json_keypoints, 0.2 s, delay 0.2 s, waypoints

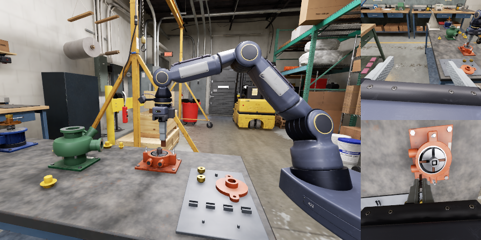R 553 -399 967, -1 1 -100, -47 -88 -1, 5. L 274 298 1201, 84 -48 -24, -51 -86 -7, 110. Base. Camera 682 234 1145, -30 -94 -17, -95 30 2
{"right": {"points": [553.2, -399.8, 1086.9, 558.5, -387.7, 966.9, 546.7, -409.7, 966.8]}, "left": {"points": [172.8, 356.1, 1229.9, 240.6, 242.6, 1196.0, 307.1, 354.0, 1205.7]}, "base": [0.0, 0.0, 0.000]}

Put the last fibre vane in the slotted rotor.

{"right": {"points": [580.9, -454.8, 1072.6, 585.8, -445.7, 952.6, 576.5, -463.5, 952.6]}, "left": {"points": [172.9, 356.3, 1229.7, 240.8, 242.8, 1196.0, 307.2, 354.1, 1205.6]}, "base": [0.1, 0.0, 0.001]}
